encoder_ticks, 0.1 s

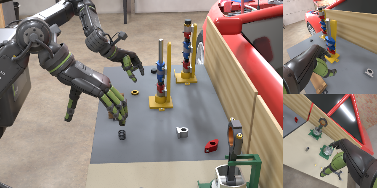R joints 129 81 -84 99 92 -98 18, 398 -447 379, 0 0 -100, 100 0 0, 96, tips 15 -12 123, 21 106 124, 4 106 125, -13 107 122, -28 104 102. L joints 113 45 -114 126 54 -90 156, 498 200 180, 46 -23 -86, -46 -89 -1, 32, tips 15 -14 125, 15 -79 126, 6 -43 74, -10 -40 66, -22 -40 59. Torso joints 330. Base. Camera 491 -1196 816, 1 89 -46, 100 -2 -2
3518,2972,1090,3170,3091,934,2248,96,15,-12,123,21,106,124,4,106,125,-13,107,122,-28,104,102,3337,2557,746,3478,2663,1027,3820,32,15,-14,125,15,-79,126,6,-43,74,-10,-40,66,-22,-40,59,330,0,0,2048

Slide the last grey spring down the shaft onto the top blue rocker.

3517,2973,1089,3171,3090,935,2249,96,15,-12,123,21,106,124,4,106,125,-13,107,122,-28,104,102,3311,2528,733,3527,2603,1076,3821,27,15,-17,125,15,-75,126,6,-43,74,-10,-40,66,-21,-40,59,331,0,0,2048
